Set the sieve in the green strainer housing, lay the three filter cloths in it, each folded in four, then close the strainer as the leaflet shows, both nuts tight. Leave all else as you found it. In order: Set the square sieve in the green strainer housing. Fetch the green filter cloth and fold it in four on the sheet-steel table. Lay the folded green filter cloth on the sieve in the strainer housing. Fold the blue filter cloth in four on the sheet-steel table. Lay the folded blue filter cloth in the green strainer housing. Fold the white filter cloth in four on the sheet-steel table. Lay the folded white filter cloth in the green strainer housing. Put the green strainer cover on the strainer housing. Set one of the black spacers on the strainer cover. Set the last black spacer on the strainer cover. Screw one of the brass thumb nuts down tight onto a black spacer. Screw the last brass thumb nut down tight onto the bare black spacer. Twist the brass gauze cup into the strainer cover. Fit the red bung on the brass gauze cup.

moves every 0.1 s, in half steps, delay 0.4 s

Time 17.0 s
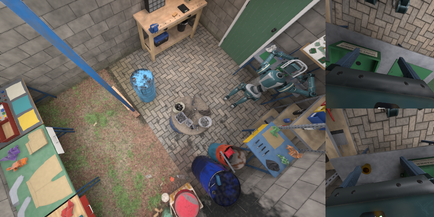C577 R999916464500600500435500576110e999871391 L999913531499600500434500575110e961871569

hold
L500498516502496500500
L501494540506488499500
L501490566512480496500
L501486589516474496500
L501484601516472496500
L501484603516470496500
L497482603518470496500
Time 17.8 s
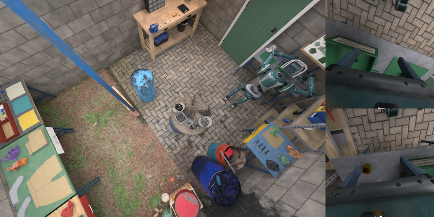C577 R999916464500600500435500576110e999871391 L999912537500600503429498571110e960870570

L491480602518470496500e470484514
L483478599515470494500e470480514
L474476596516472496500
L470474597516472496500
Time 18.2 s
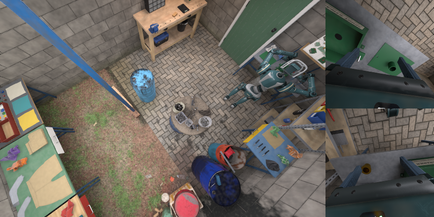C577 R999916464500600500435500576110e999871391 L999909556501599514417493556110e954868573

L470474597516472496500
L468474593516470496500
L461472592516470496500
L455470588516472498500e471484508
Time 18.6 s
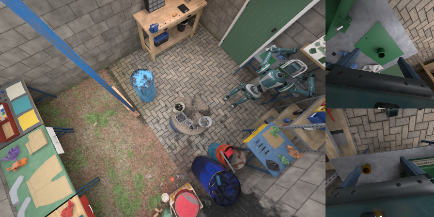C577 R999916464500600500435500576110e999871391 L999904581499596527406490532110e947865576

L448472585514472498500e471484508
L444470582514472496500e467486508
L442470578514472496500
L439470576514472498500
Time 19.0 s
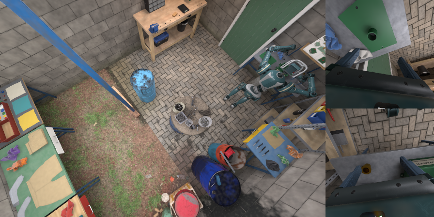C577 R999916464500600500435500576110e999871391 L999899600495593536401490511110e941863579

L437472575512472498500
L433472573512472498500
L426472568512472498500
L423472560512472498500e466488504
